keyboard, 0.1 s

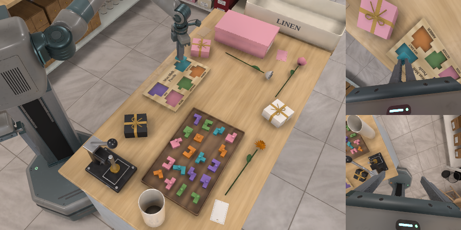R -453 740 363, 0 100 0, -89 0 -45, 128. L 36 1073 1123, 0 100 0, 38 0 -93, 12. Base. Camera 1142, 0 82 57, 100 0 0

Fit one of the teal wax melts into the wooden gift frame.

L> x5
